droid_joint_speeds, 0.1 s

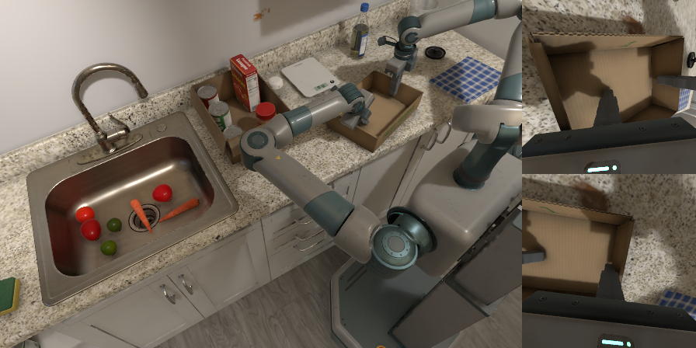R joints -29 130 29 119 117 -70 39, 487 -364 194, 0 -4 -100, 10 -99 4, 0. L joints 97 11 -88 113 -93 58 -70, 473 -189 165, 6 -55 -83, 8 -83 55, 0. Torso joints 565. Base. Camera -28 635 1113, 49 -33 -81, -64 -77 -8

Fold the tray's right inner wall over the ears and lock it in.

[0.02, -0.05, 0.02, -0.06, 0.10, -0.08, -0.15, 1.00, 0.00, 0.00, 0.00, 0.00, 0.01, 0.00, -0.01, 1.00, 0.001, 0.000, 0.000, 0.00]
